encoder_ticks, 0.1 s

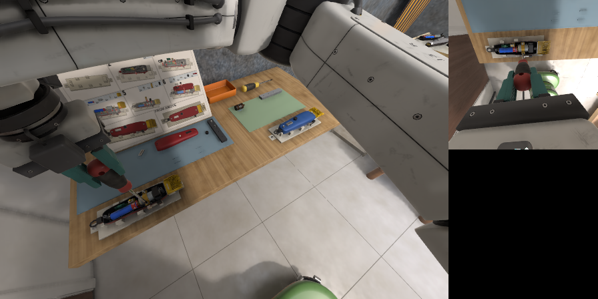R joints 13 96 -80 115 102 -96 -87, 717 291 1059, -3 0 -100, 17 -99 0, 31. Torso joints 393. Base. Head -28 54. Camera 506 161 1304, 51 -27 -81, -47 -88 0
2199,3142,1140,3357,3204,951,1063,31,393,0,0,2048,1730,2667

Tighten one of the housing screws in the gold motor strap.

2212,3162,1121,3367,3211,987,1397,21,392,0,0,2048,1730,2667
